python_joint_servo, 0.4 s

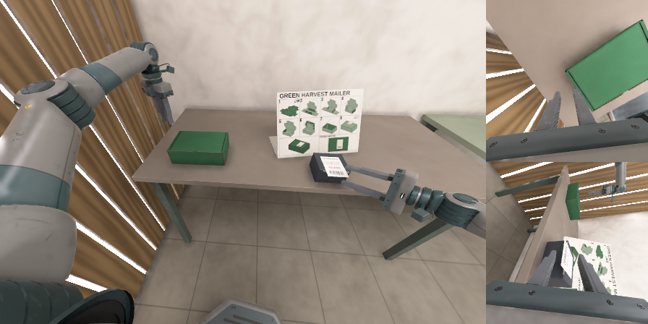R joints 61 73 -80 109 -13 22 8, 621 -261 88, 51 83 -23, 34 5 94, 52. L joints 100 45 -90 51 91 -99 -10, 731 517 163, 0 0 -100, -27 -96 0, 30. Torso joints 596. Base. Head 13 42. Camera 136 18 527, 72 17 -67, 23 -97 0
right.servo_j([1.067, 1.283, -1.404, 1.896, -0.220, 0.377, 0.146])
right.gripper.move(0.052)
left.servo_j([1.745, 0.781, -1.579, 0.882, 1.590, -1.733, -0.175])
left.gripper.move(0.030)
torso.move(0.596)
base.move(0.000, 0.000, 0.000)
head.move(0.228, 0.734)

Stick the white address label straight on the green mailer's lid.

right.servo_j([1.082, 1.248, -1.419, 1.895, -0.242, 0.341, 0.168])
left.servo_j([1.746, 0.782, -1.578, 0.884, 1.590, -1.733, -0.174])
base.move(0.000, 0.000, -0.001)
